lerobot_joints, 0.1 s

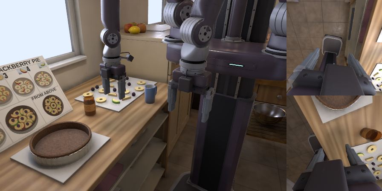R joints 32 30 28 118 1 4 -33, 301 -339 162, 0 0 -100, 0 -100 0, 72. L joints -33 25 27 107 0 21 33, 350 2 213, 0 0 -100, 0 -100 0, 94. Torso joints 838. Base. Camera 849 201 502, -74 -53 -42, -59 81 0
{"right_j1.pos": 32.1, "right_j2.pos": 29.9, "right_j3.pos": 28.1, "right_j4.pos": 118.5, "right_j5.pos": 1.0, "right_j6.pos": 3.8, "right_j7.pos": -33.1, "right_grip.pos": 77, "left_j1.pos": -32.7, "left_j2.pos": 25.1, "left_j3.pos": 26.7, "left_j4.pos": 107.1, "left_j5.pos": 0.1, "left_j6.pos": 21.1, "left_j7.pos": 32.6, "left_grip.pos": 100, "t1.pos": 838.5, "forward.pos": 0.0, "left.pos": 0.0, "turn_left.pos": 0.0}

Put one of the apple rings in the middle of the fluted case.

{"right_j1.pos": 40.7, "right_j2.pos": 31.2, "right_j3.pos": 26.7, "right_j4.pos": 116.7, "right_j5.pos": -0.2, "right_j6.pos": 5.6, "right_j7.pos": -40.1, "right_grip.pos": 77, "left_j1.pos": -32.8, "left_j2.pos": 25.0, "left_j3.pos": 26.7, "left_j4.pos": 107.1, "left_j5.pos": 0.0, "left_j6.pos": 21.1, "left_j7.pos": 32.7, "left_grip.pos": 100, "t1.pos": 838.5, "forward.pos": 0.0, "left.pos": 0.0, "turn_left.pos": 0.0}
